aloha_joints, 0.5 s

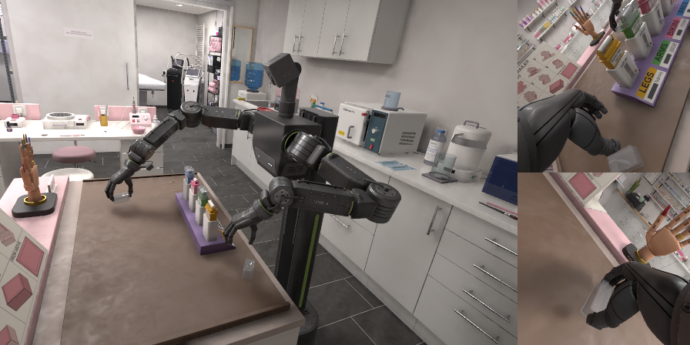R joints 96 25 -120 70 80 -34 40, 673 -119 891, 0 0 -100, 95 30 0, 52, tips 13 8 105, 18 73 105, 3 73 105, -10 68 103, -23 69 92. L joints 123 113 -125 133 79 -58 -1, 362 358 941, 1 0 -100, -91 42 -1, 47, tips 13 -10 105, 18 -69 106, 3 -69 105, -11 -69 102, -24 -71 92. Torso joints 704. Base. Camera 680 1060 1452, -42 -84 -35, -91 41 10
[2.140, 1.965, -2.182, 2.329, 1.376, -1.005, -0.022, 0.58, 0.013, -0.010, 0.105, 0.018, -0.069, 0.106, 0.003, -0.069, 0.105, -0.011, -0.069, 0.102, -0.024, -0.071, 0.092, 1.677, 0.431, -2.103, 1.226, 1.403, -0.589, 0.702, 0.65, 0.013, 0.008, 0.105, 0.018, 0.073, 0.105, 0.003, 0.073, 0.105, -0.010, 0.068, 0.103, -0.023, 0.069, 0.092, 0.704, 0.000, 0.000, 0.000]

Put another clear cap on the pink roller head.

[2.097, 2.045, -2.215, 2.184, 1.544, -0.964, -0.432, 0.58, 0.013, -0.010, 0.105, 0.018, -0.069, 0.105, 0.003, -0.069, 0.105, -0.011, -0.069, 0.102, -0.024, -0.071, 0.092, 1.839, 0.581, -2.001, 1.605, 1.593, -0.665, 0.331, 0.46, 0.014, 0.027, 0.103, 0.017, 0.062, 0.105, 0.003, 0.067, 0.105, -0.010, 0.068, 0.103, -0.024, 0.069, 0.091, 0.705, 0.000, 0.000, 0.000]
